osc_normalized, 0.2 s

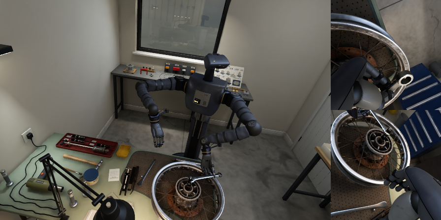R 567 -137 312, -9 -15 -98, 52 84 -18, 71, tips 15 4 124, 21 89 126, 4 91 125, -12 91 122, -28 95 107. L 557 274 211, 80 59 -12, 13 3 99, 0, tips 16 -38 124, 21 -52 126, 5 -52 125, -12 -52 121, -27 -47 108. Base. Camera 1413 246 1157, -78 -32 -54, -45 89 11

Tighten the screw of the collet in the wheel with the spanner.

[-0.142, 0.218, -0.122, 0.004, 0.000, -0.156, -0.28, 0.004, 0.060, -0.006, 0.000, -0.014, -0.002, 0.000, 0.014, 0.000, 0.000, 0.000, 0.000, 0.000, -0.026, 0.003, 0.000, 0.000, 0.000, 0.000, 0.000, 0.000, 1.00, 0.000, 0.000, 0.000, 0.000, 0.000, 0.000, 0.000, 0.000, 0.000, 0.000, 0.000, 0.000, 0.000, 0.000, 0.000, 0.000, 0.000, 0.000]
